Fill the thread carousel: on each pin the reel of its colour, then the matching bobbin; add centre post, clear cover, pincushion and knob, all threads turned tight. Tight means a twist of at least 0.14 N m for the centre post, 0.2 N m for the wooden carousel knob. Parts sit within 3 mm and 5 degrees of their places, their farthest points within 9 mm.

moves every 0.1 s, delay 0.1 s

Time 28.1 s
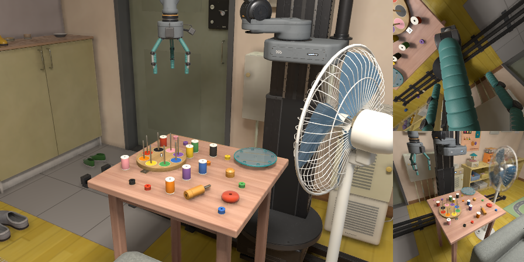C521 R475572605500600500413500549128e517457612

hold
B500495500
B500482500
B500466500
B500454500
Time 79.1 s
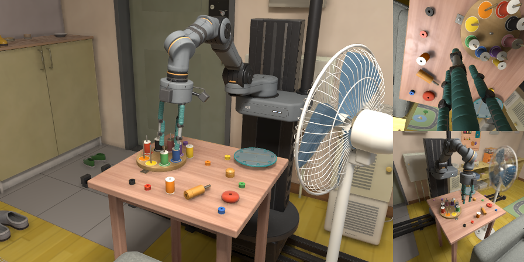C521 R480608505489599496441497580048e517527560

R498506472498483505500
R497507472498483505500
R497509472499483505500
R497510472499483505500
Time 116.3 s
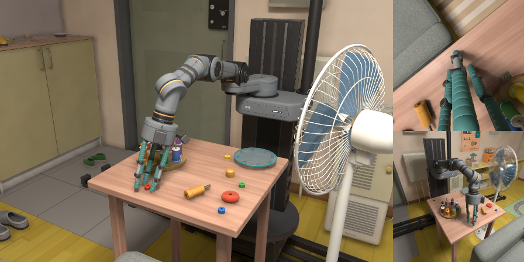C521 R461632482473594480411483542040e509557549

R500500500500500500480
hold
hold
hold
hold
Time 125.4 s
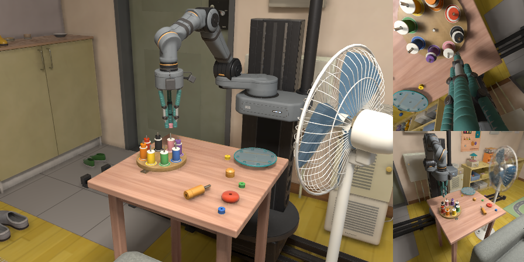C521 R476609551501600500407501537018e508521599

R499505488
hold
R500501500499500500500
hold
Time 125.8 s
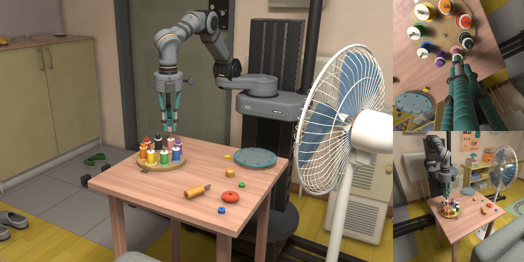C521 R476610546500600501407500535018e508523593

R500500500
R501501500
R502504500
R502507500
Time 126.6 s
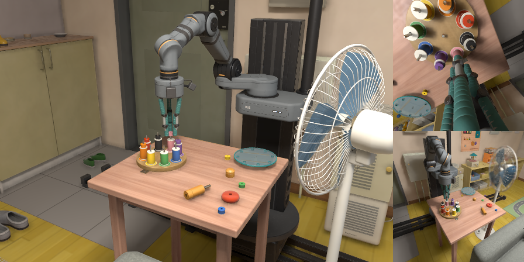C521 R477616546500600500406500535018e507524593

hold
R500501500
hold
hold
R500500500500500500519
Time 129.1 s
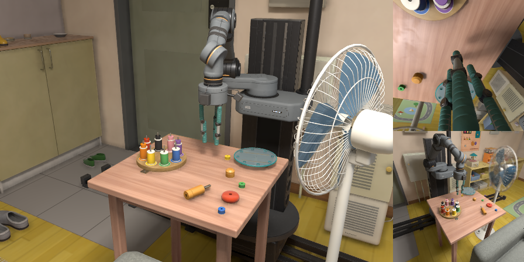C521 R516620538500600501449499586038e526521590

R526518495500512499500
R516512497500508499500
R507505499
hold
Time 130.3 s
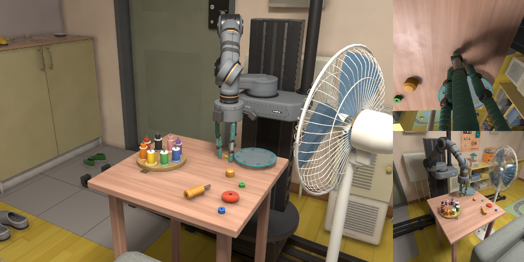C521 R528633536500600500467500594038e531526584

hold
hold
R500500500500500500478
hold
hold
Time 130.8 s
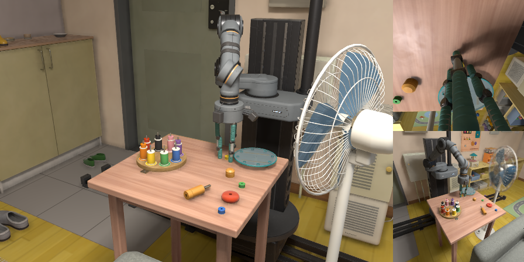C521 R528634536500600500467500594036e531527584

hold
hold
hold
hold
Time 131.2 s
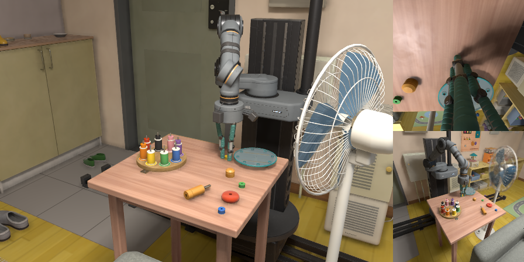C521 R528634536500600500467500594019e531527584

R500500500500500500496
R499494500
R497485499500499500500
R489475497500497500500
R476469494500494500500
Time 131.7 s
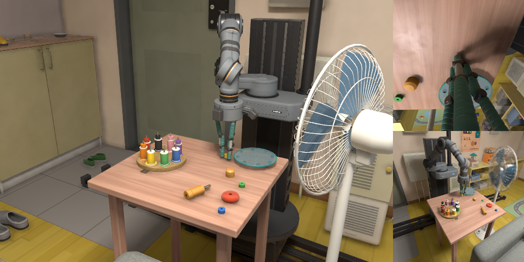C521 R527631536500600500467500594018e531525585

R464469491500491500500
R457473489500489500500e480501496
R454479488501488501500e480505492
R451483488500487501500e478506489
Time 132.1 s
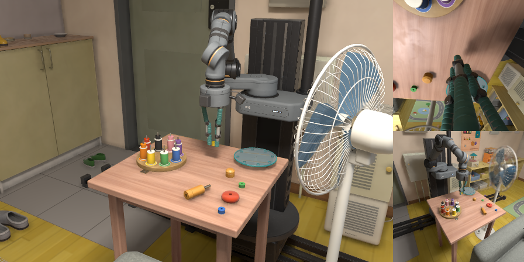C521 R513618532501600500455501589018e524523586

R450486487500487501500e477508485
R449488488500487501500e476511484
R449490487500487501500
R449492487500487501500
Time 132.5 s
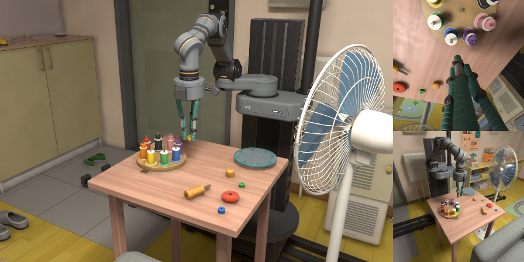C521 R492611527501600500438500579018e514526580

R450495487500487501500
R450498487499487501500
R457502489499489501500
R469507492500492501500
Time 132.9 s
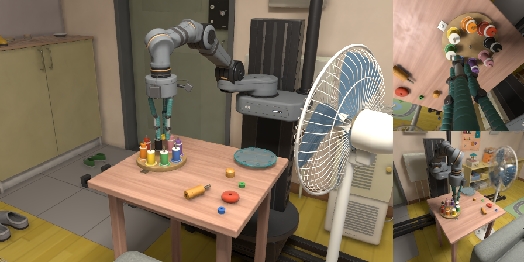C521 R470608522501600500424501565018e503535570

R483508495
R493504498500498501500
hold
hold
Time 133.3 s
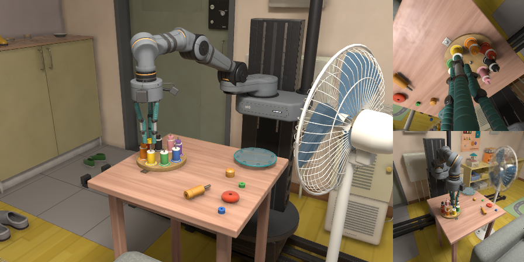C521 R461611519501600500419500559018e498542564

hold
R501504500
R501508500
R501511499
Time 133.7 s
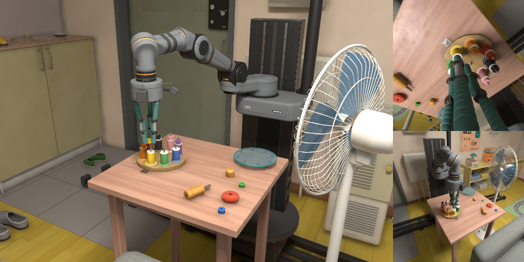C521 R461611519500600500419500559018e498542564

R500513499
R500514500
R500513500
R500508501
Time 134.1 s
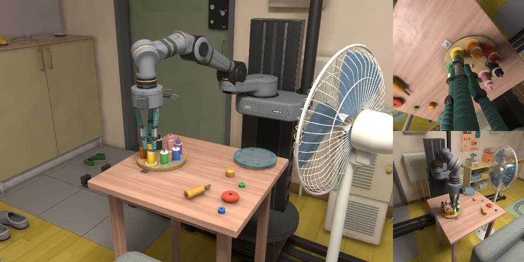C521 R461617519501600500419500559018e498543565

hold
hold
hold
R500500500500500500519
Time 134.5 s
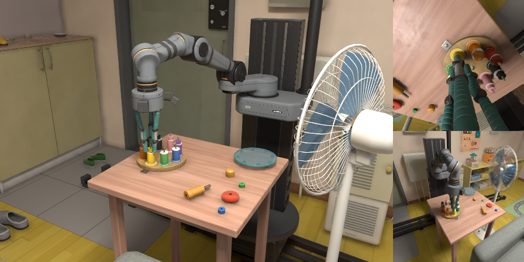C521 R461619519500600500419500559018e498543565

hold
hold
hold
hold
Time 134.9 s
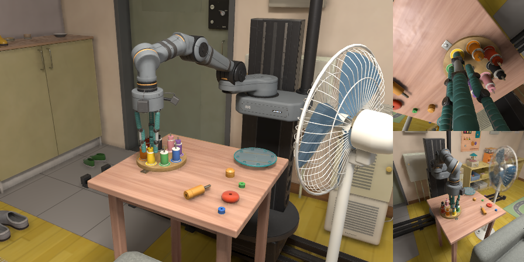C521 R461619519500600500419500559034e498543565

hold
R500499500
R500491500
R500482499
R504479498
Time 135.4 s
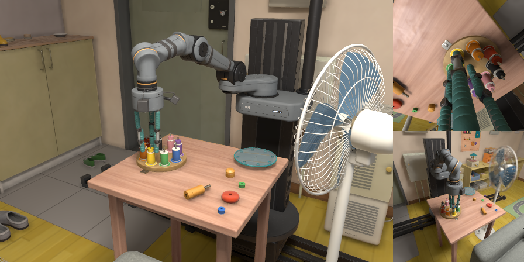C521 R461617519501600500419500559038e498543565

R511481495
R524489489500499500500e513494497
R536496484500498500500
R543502481501498500500
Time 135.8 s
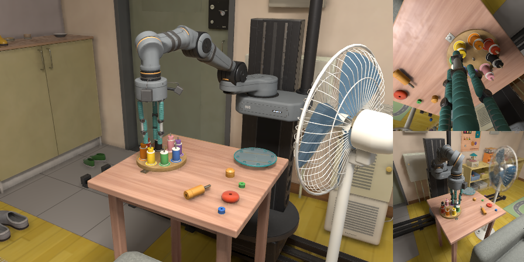C521 R467609517500600500419501559038e501540564

R545505480501498500500
R546508479500498500500
R545510480499498500500
R544511480499498500500
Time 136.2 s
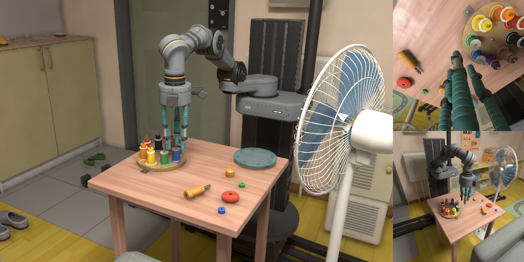C521 R486611508500600501417500556038e512537561

R545511479500498499500e521507487
R545512479500498499500
R544514480500498500500
R543514480500498500500
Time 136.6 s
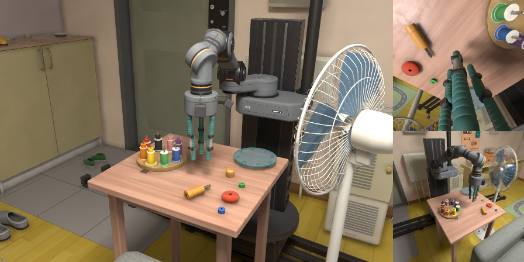C521 R506616499500600500415500553038e522539555

R544515480500497499500
R543515480
R541515482499498500500
R531513486
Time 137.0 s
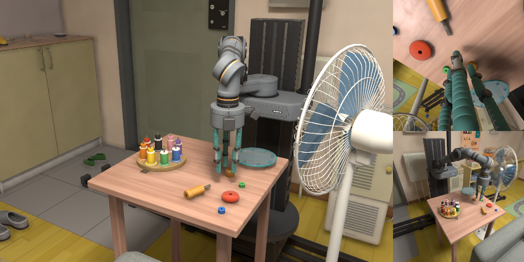C521 R525623490501600501414500551038e532543548

R520510491
R509505495
hold
hold
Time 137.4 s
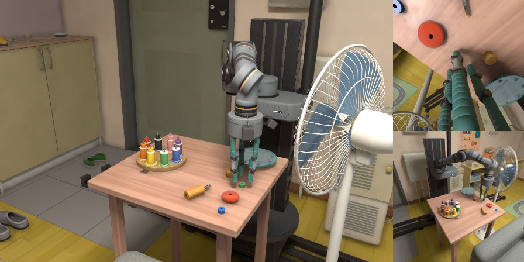C521 R535628486500600500413500550038e538546544

hold
R500507501
R501514502e499509501
R500515502e498512501
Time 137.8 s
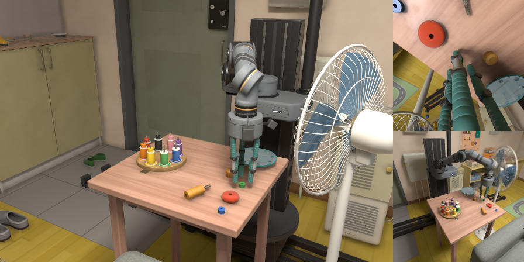C521 R535629486500600500413500550038e538546544

R500512501e499507500
R500507500e499504500
R500502499500499500500e500500500
Re500499500
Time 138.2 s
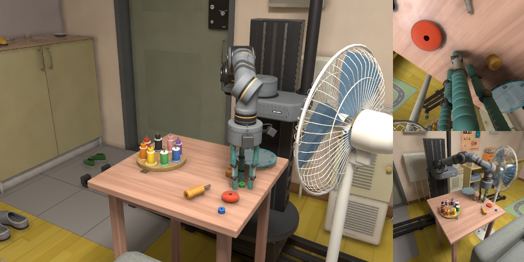C521 R535634486500600500413500550038e538550544

R500500500
R500500500500500500478
hold
hold
